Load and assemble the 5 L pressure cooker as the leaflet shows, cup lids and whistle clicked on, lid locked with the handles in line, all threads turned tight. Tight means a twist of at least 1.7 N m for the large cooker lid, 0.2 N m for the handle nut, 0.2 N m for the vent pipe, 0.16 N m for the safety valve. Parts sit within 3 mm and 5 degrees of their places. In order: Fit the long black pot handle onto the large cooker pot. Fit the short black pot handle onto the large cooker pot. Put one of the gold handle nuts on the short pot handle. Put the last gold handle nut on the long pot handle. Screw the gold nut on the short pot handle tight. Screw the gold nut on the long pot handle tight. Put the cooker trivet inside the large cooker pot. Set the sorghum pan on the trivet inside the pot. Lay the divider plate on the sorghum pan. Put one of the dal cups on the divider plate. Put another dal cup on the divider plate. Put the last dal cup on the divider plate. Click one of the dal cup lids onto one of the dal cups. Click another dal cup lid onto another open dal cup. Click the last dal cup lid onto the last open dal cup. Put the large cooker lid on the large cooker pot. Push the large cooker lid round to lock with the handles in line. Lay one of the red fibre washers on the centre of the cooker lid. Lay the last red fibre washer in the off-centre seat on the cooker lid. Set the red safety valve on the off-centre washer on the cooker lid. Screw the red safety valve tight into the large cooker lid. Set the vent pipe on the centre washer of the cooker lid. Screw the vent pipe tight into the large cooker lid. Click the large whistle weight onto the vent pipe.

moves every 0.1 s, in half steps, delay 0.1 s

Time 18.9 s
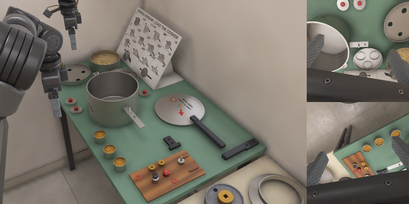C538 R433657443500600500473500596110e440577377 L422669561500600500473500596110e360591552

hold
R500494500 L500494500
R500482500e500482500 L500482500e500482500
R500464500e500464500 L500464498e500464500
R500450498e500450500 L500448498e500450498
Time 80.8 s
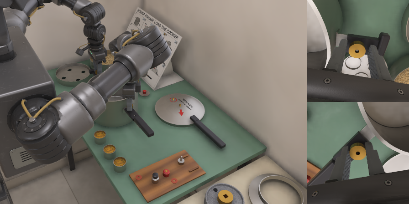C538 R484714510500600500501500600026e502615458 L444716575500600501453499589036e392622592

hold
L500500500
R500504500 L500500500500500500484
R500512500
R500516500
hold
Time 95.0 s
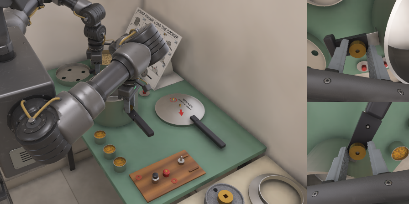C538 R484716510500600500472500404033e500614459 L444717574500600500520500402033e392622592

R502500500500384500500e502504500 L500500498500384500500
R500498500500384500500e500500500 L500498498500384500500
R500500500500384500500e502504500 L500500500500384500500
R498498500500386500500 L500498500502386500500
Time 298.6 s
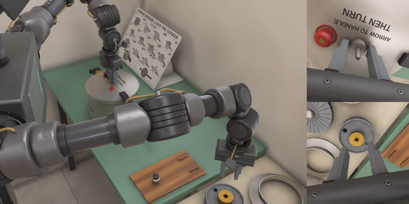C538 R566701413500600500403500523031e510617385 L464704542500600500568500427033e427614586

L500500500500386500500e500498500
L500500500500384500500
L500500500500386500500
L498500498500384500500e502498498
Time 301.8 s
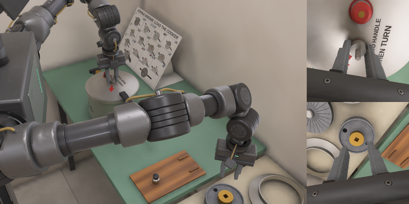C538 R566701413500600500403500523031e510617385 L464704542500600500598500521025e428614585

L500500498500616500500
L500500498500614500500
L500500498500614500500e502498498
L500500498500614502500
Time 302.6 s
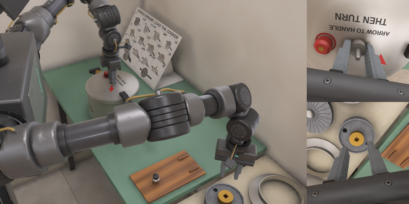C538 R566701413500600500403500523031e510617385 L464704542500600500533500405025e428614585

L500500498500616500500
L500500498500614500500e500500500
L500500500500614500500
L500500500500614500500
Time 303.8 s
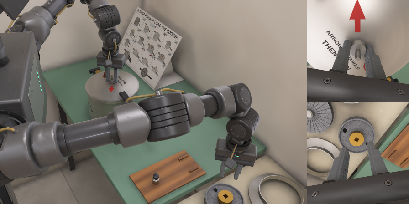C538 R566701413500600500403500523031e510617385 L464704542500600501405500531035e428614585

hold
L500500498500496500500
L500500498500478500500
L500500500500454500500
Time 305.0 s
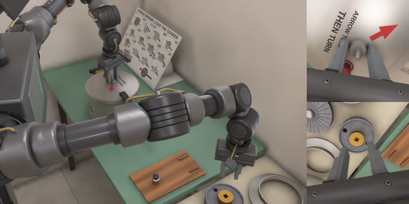C538 R566701413500600500403500523031e510617385 L464704542499600500447500415033e428614585

L500498498502380498500
L500498500502382500500
L500500500500380500500e502496498
L500500500500382500500
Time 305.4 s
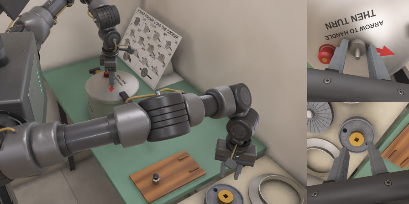C538 R566701413500600500403500523031e510617385 L464704542500600500525500403033e428614585

L500500500500382500500
L500500500500380500500e500498500
L500500500500380500500
L500500500500380500500
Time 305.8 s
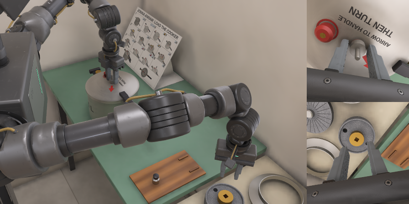C538 R566701413500600500403500523031e510617385 L464705542500600500586500450033e428614585

L500500500500382500500e500498500
L500500500500382500500
L500498500500382500500
L498498498500384500500
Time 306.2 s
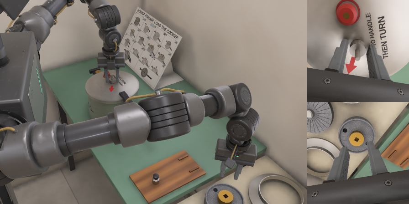C538 R566701413500600500403500523031e510617385 L464704542500600500596500526033e428614585

L498500498500402500500e500496498
L500500500500426500500
L500500500500460500500
L500500500500484500500
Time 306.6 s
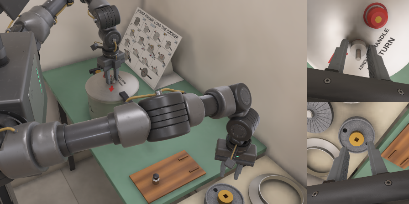C538 R566701413500600500403500523031e510617385 L464704542500600500565500576033e427613585

hold
L500500500500500500467
hold
hold
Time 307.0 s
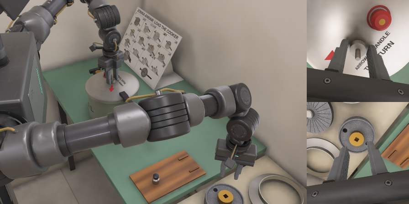C538 R566701413500600500403500523031e510617385 L464705542500600500562500578033e428614585

hold
hold
hold
L500498500500522500500
L500498500500550500500
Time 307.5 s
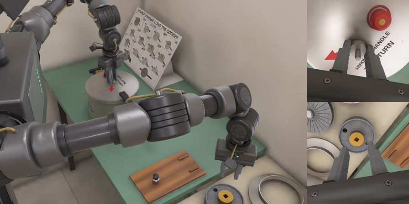C538 R566701413500600500403500523031e510617385 L464705542500600500563500578025e428614585

L500498500500582500500
L500500500500604500500e502496498
L500500500500616500500
L500500500500620500500
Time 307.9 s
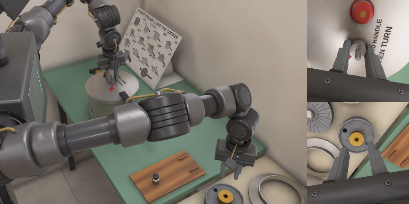C538 R566701413500600500403500523031e510617385 L464705542500600500597500522025e428614585

L500500500500620500500
L500500500500620500500e500498500
L500500500500620500500
L500500500500620500500
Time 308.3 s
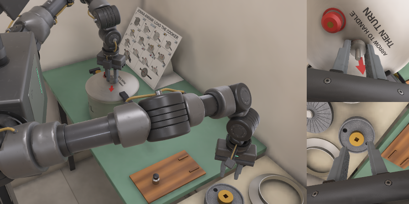C538 R566701413500600500403500523031e510617385 L464705542500600500589500454025e428614585

L500500500500620500500
L500500500500618500500e502498498
L500500500500620500500
L500500500500620500500
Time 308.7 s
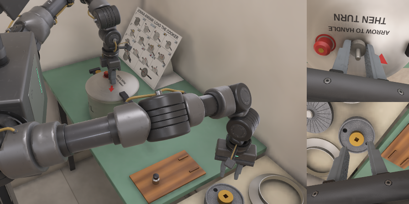C538 R566701413500600500403500523031e510617385 L464705542500600500519500402025e428614585

L500500500500620500500e500500500
L500500500500620500500
L500500498500620500500
L500500498500616500500e500498500
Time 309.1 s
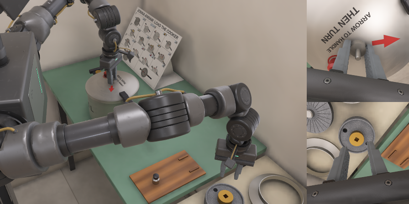C538 R566701413500600500403500523031e510617385 L464705542500600500451500413025e428614586

L500500498500598500500
L500500498500578500500
L500500498500558500500
L500500498500546500500
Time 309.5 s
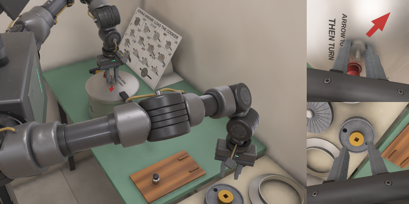C538 R566701413500600500403500523031e510617385 L464705542500600500409500458025e428614586

L500500498500538500500
L500498498500534500500
L500498498500530500500
L500498498500526500500
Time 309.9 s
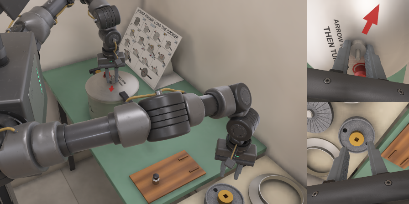C538 R566701413500600500403500523031e510617385 L464705542500600500401500484025e428615586

L500498498500526500500
L500498500500528500500e500494498
L500498500500526500500
L500500500500524500500
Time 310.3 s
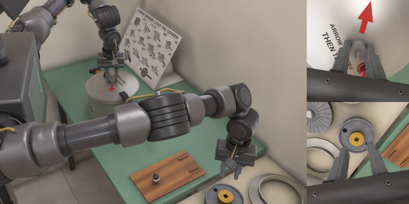C538 R566701413500600500403500523031e510617385 L464705542500600500400500499025e428615586

L500500500500522500500
L500500500500522500500
L500500500500522500500
L500500500500522500500
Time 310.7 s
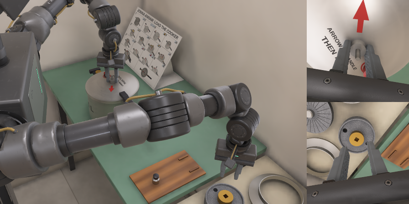C538 R566701413500600500403500523031e510617385 L464705542500600500401500513025e428615586

L500500500500522500500
L500500500500522500500
hold
L500500498500508500500
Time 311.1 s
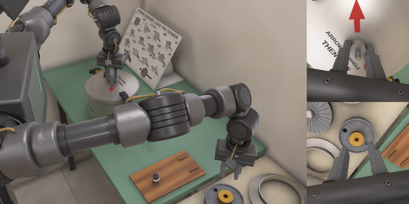C538 R566701413500600500403500523031e510617385 L464705542500600500404500526025e427615586

hold
hold
L500500498500502500510
L500500498500502500508
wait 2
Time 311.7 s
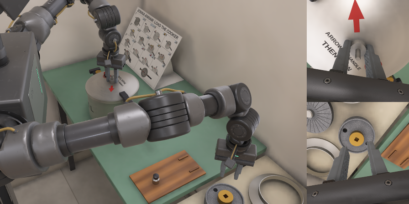C538 R566701413500600500403500523031e510617385 L464705542500600500404500527027e428615586

hold
hold
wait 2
L500486500
L500472500
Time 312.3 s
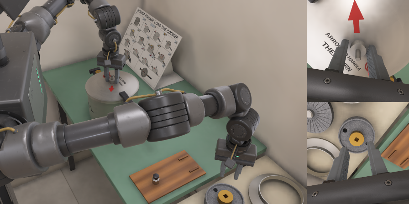C538 R566701413500600500403500523031e510617385 L464705542500600500404500528033e428615586

L500450500
L501436494e488456490
L512426472e508434472
L526428447e531418454
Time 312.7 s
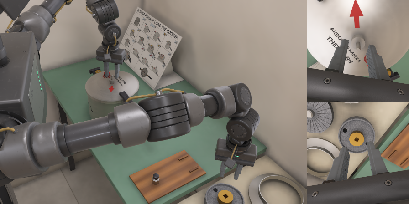C538 R566701413500600500403500523031e510617385 L464695541500600500404500528033e426607584

L541448414e566426436
L553470392500500502503e594444422
L559492377e613462408
L559506377500498500500e610478403
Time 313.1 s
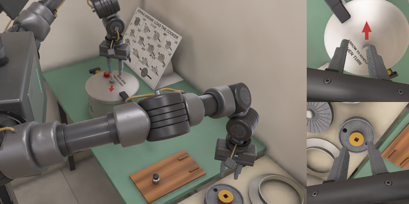C538 R566701413500600500403500523031e510617385 L471686527500600500404500528033e437596573

L558514375e607490399
L559520377e600502396
L559528377e596512393
L557534379e585520391
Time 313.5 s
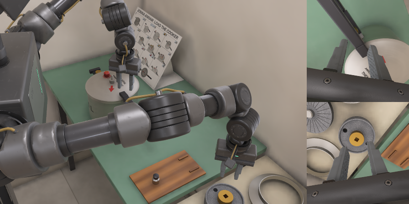C538 R566701413500600500403500523031e510617385 L482688503500600501404499527036e458593553

L557538381e577528390
L556542383498498498500e569536389
L556546383e562540386
L554552386
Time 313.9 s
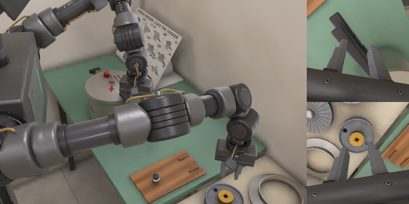C538 R566701413500600500403500523031e510617385 L493695480499600501404499527036e473598531

L554560388
L553566392
L550574398
L547582407500498498500
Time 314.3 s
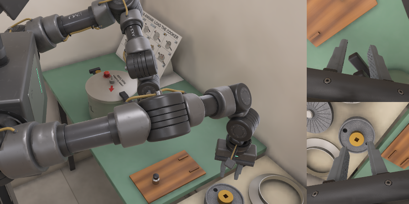C538 R566701413500600500403500523031e510617385 L503706457499600500403499526036e483608508

L537586429
L526582449
L516566473
L509544490
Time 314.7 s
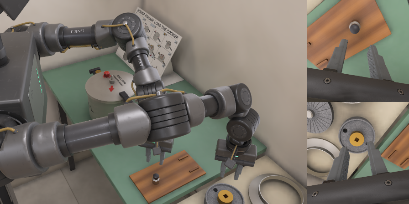C538 R566701412500600500403500523031e510617385 L510724441499600500403499525036e486625488

L504522499
L502508502
hold
hold
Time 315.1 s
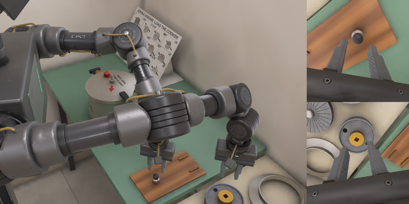C538 R566701413500600500403500523031e510617385 L511728440500600500403500525036e486627488

hold
hold
L498512500
L498524500
L498540500e504542501
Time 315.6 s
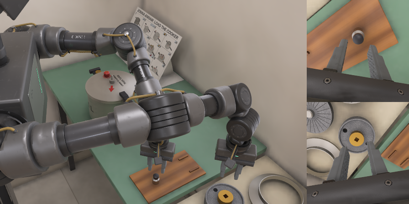C538 R566701413500600500403500523031e510617385 L511729440500600500403500525036e486628488

L500546500e504546501
L500544500e502542498
L500534502
L500516500
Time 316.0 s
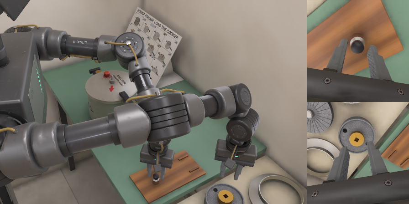C538 R566701413500600500403500523031e510617385 L511738441500600500403500525036e487637487

hold
hold
L500500500500500500464
hold
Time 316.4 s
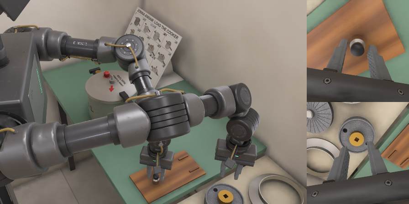C538 R566701413500600500403500523031e510617385 L511739440500600500403500525036e487637487

hold
L500498500
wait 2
L500488500
L494472501
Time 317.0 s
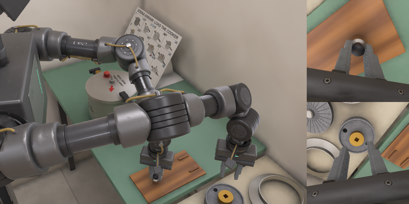C538 R566701413500600500403500523031e510617385 L511739440500600500403500525021e487637487

L477450510
L455436522
L440424544
L436420565
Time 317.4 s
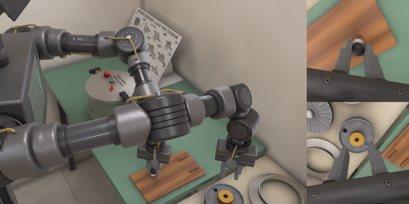C538 R566701413500600500403500523031e510617385 L507731442500600500403500525021e487631492

L438422581
L444424588
L446428592e477436593
L449430596e469434596
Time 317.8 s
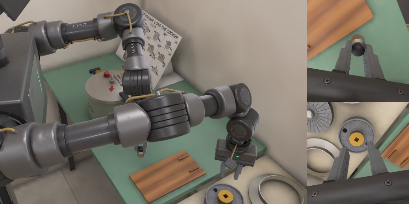C538 R566701413500600500403500523031e510617385 L494714459501600500403501525021e484615514

L449434598
L450438602
L452438603
L453440607
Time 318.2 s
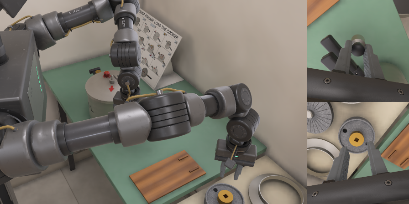C538 R566701413500600500403500523031e510617385 L485702477501600500403501525021e475604535

L453444607500498502500
L455448609e414462603
L458450612e403466601
L460454614
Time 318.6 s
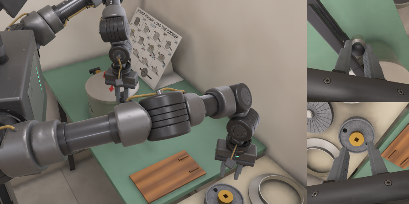C538 R566701413500600500403500523031e510617385 L478692495501600499403501525021e464598550

L461460618
L463468620e386492586
L466478623e383496576
L469488621e391510567
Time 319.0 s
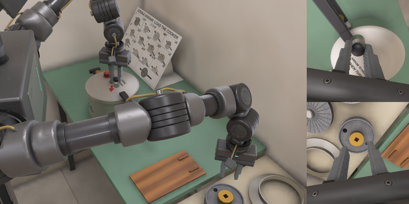C538 R566701413500600500403500523031e510617385 L470684518500600499403501525021e443596570

L476502613e407530560
L484512600502498502500
L492516574
L498514547
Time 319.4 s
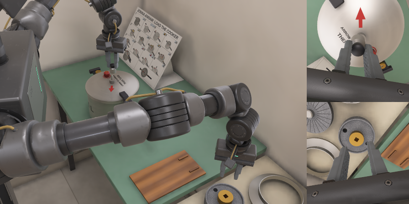C538 R566701413500600500403500523031e510617385 L465684540500600499403500524021e424600582

L500508522
hold
hold
hold
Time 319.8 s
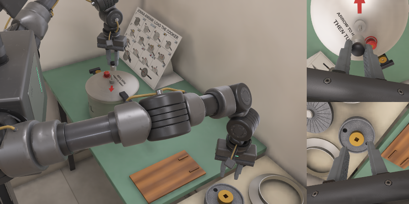C538 R566701413500600500403500523031e510617385 L465686546500600500403500524021e421603585

hold
L496506490
L495512481
L494518479500500498500
L497520482
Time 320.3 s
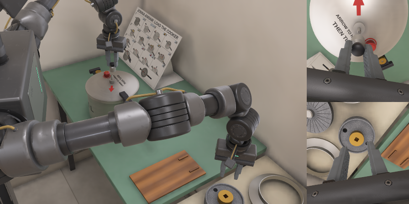C538 R566701413500600500403500523031e510617385 L465687545500600500403499524021e422603584

L496520490
L499518496
L498512500
L500504500
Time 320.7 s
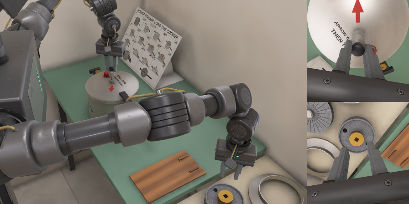C538 R566701413500600500403500523031e510617385 L464691542500600500403500524021e424605584

hold
hold
L500508500
L500516500
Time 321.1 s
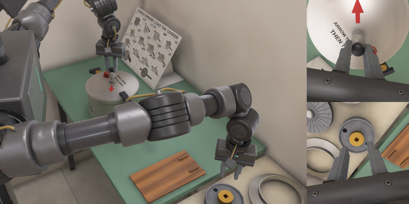C538 R566701413500600500403500523031e510617385 L464691542500600500403500524021e424605585

L500520500
L500518500
L500516500
L500520500
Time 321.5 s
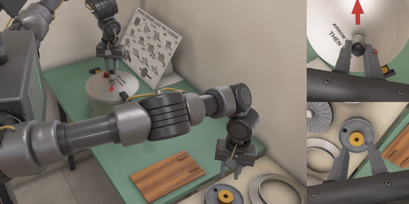C538 R566701412500600500403500523031e510617385 L464694542501600501403501524021e425607585

L500526500
L500530500
hold
hold
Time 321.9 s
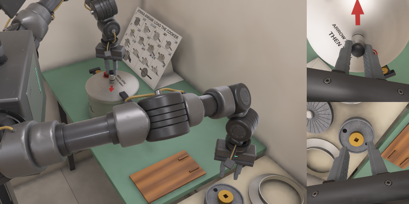C538 R565701412500600500403500523031e510617385 L464695542501600501403501524021e425607585

L500520502
L500510502
L500502502e498494498
L500494502
hold
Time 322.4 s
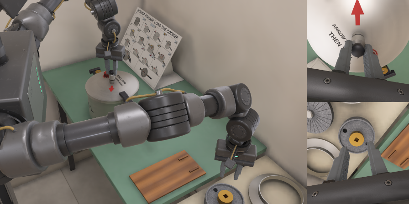C538 R566701413500600500403500523031e510617385 L464695542501600500403500524021e425607585

hold
hold
L500498500
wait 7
L500500500500500500512
hold
